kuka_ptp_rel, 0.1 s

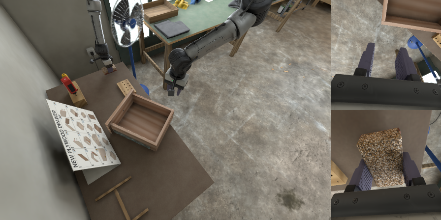R joints -12 48 -46 62 54 -26 -117, 129 -505 841, 0 0 -100, -80 -60 0, 54. L joints 71 7 -108 67 80 -64 -138, 537 -6 1128, -1 -2 -100, -40 -92 2, 40. Torso joints 722. Base. Camera 1019 -53 1700, -53 1 -85, -5 100 5

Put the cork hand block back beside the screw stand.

R: PTP_REL {A1 1.20, A2 -1.36, A3 -1.00, A4 -3.26, A5 3.07, A6 1.13, A7 -3.61}
R: GRIP(44.4)
L: PTP_REL {A1 -0.01, A2 0.01, A3 -0.01, A4 0.05, A5 -0.01, A6 0.01, A7 0.05}
